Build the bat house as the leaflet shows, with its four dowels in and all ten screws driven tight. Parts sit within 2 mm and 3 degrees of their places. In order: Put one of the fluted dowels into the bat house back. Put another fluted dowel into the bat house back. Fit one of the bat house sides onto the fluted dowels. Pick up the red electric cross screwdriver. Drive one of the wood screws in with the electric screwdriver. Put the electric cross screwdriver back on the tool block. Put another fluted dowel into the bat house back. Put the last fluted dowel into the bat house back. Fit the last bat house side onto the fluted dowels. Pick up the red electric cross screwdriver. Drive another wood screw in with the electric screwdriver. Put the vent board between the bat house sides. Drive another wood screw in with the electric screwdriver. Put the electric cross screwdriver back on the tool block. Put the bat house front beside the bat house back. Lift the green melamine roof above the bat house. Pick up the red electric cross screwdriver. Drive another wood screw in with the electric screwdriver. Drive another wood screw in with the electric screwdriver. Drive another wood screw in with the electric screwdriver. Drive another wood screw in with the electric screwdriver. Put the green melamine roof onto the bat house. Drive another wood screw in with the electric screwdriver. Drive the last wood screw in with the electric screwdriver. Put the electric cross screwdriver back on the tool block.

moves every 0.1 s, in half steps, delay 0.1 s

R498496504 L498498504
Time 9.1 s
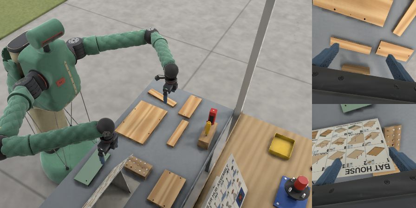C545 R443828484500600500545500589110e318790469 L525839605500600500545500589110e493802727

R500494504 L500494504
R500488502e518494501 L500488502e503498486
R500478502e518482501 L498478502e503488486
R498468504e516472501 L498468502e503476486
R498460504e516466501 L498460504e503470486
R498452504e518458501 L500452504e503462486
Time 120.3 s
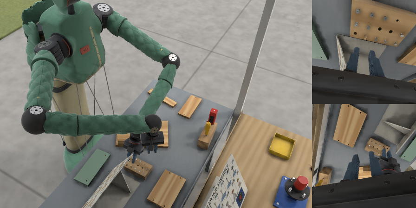C545 R498822485500600500401500485023e375737467 L467878509481593468587500450023e524792639

L498554502
L498554502498500500500e477538491
L498538504e482528493
L500520504e486518491
L498508504
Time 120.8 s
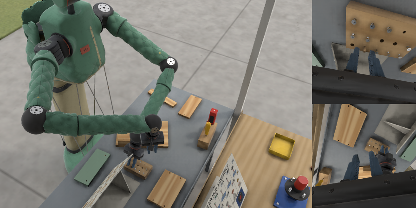C545 R498822485500600500401500485023e375737467 L467890509481593467586500450023e521799639

L498498502
hold
L500496504500500500477
hold
L500496502
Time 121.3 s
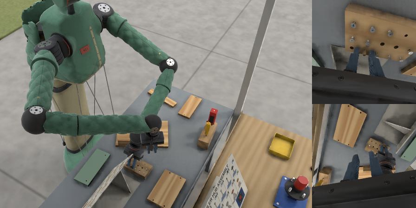C545 R498822485500600500401500485023e375737468 L467892509481593467587500450007e521800639

hold
hold
L498488504
L498472504
L500446502
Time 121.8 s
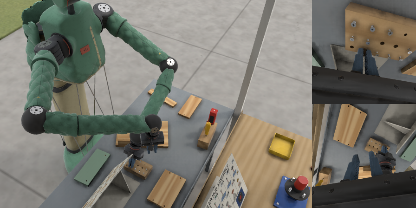C545 R498822485500600500401500485023e375737467 L467891509481593467587500450006e521800639

L500422502
L499410518e520456505
L500404542500504500500e531450522
L499432580500508500500e541462550
L495474614500512502500e542490575
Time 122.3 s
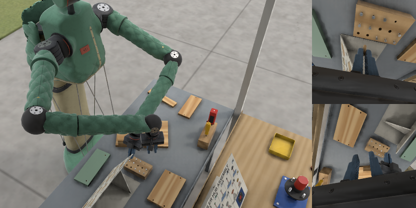C545 R498822485500600500401500485023e375737468 L466870516481593467585499448006e529787646

L496504638500514502500e543504593
L496514644502516502500
L496514640502516500500
L496516644502516500500
L496516644500516500500e528500604
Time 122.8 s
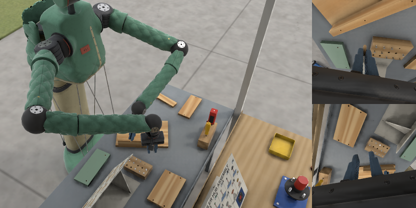C545 R498822486500600500401500485023e375737467 L465872548477593470579499438006e538787667

L496514642500516500500e524494602
L496514644502516500500e520494605
L496514642502516500500e514496605
L496516642502516500500e512494611
L496516636502516502500e506492605
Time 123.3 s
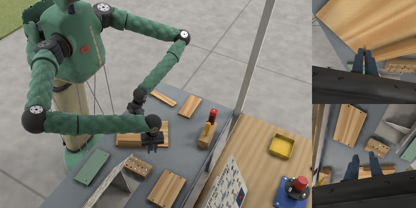C545 R498822485500600500401500485023e375737467 L464876584473593473569499428006e544785696

L497526612500512502500e501496588
L497544582500508500500e495512558
L495548546502506500500e492524526
L499538520e494522506
L500522506e498510496
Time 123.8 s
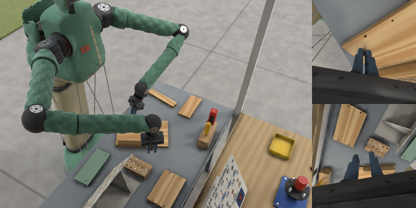C545 R498822485500600500401500485023e375737467 L464885605470593476563500422006e544787716

hold
hold
hold
hold
L498500504
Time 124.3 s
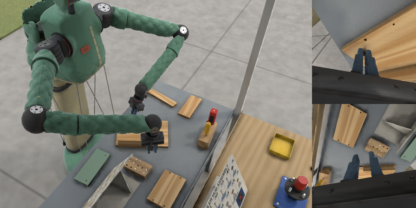C545 R498822485500600500401500485023e375737467 L464887605470593477563500422006e543788716

L498504502
L498508502
L498510502
L498510504498500498500
L498510504
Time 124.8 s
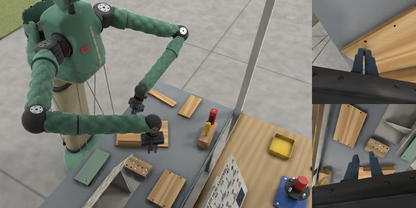C545 R498822485500600500401500485023e375737467 L464889605471593477563500422006e543790716

L498510504
L498510502
L498510502
L498510502
L500508502
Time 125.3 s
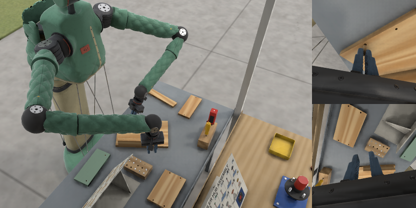C545 R498822485500600500401500485023e375737467 L463892605471593476563500422006e542792716

L500508502
L500510504
L500512504
L498514504
L498516504
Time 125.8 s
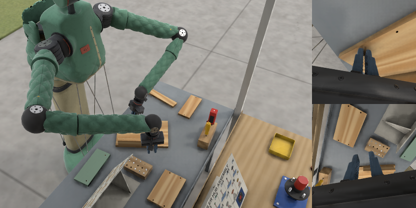C545 R498822485500600500401500485023e375737467 L463894605471592476563499422006e542793716

L500496502500500500500
hold
L498494502
hold
hold
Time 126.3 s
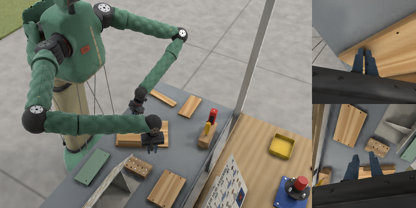C545 R498822485500600500401500485023e375738467 L464895605471593476563499422006e542794716

hold
R498496504500500500540 L498494504500500500517
R498496504500500500540
R500496504500500500540
R500498502500500500540
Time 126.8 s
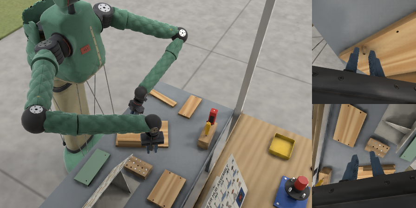C545 R498822485500600500401500485038e375737467 L463894605471593476563500422023e542793716

R500498502500500500526
hold
hold
hold
R500496508 L498494504
R501500522498498500500 L498480504
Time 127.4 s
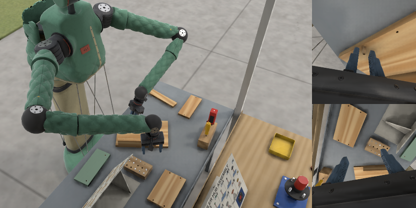C545 R498822485500600500401500485075e375738467 L463894605471593476563500422023e542793716

R504506542498496500500 L502460504
R508516575500492500500 L508436504
R510524601500488500500 L525428510502500498500
R513530623500486500500e567508512 L567446522504500494500e514434529
R514532631500486500500e575508516 L606470532506500492500e511430545
